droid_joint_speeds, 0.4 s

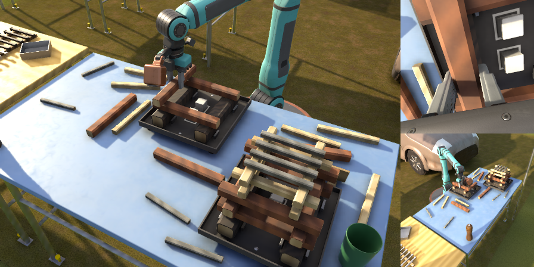R joints 29 -8 106 0 81 -25, 513 -250 134, 0 0 -100, 7 100 0, 32. Base. Camera 1428 260 849, -67 -30 -68, -41 91 -1

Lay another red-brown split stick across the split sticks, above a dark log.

[0.00, 0.00, 0.01, 0.00, -0.01, 0.00, 0.58, 0.000, 0.000, 0.000]
